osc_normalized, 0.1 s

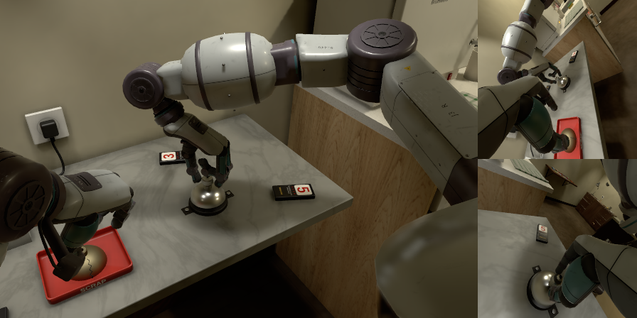R 740 -308 77, 0 1 -100, -93 -37 -1, 17, tips 22 32 153, 23 84 154, 9 54 93. L 671 7 187, 32 -1 -95, -15 99 -6, 38, tips 22 -18 153, 22 -99 155, 8 -54 93. Camera 244 200 640, 51 -64 -58, -77 -64 2

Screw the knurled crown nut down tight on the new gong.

[0.000, -0.005, 0.002, -0.002, 0.000, 0.006, 0.72, 0.000, 0.000, 0.000, 0.000, 0.000, 0.000, 0.000, 0.000, 0.000, 0.000, -0.001, 0.000, 0.000, 0.000, 0.000, 0.36, 0.000, 0.000, 0.000, 0.000, 0.000, 0.000, 0.000, 0.000, 0.000]
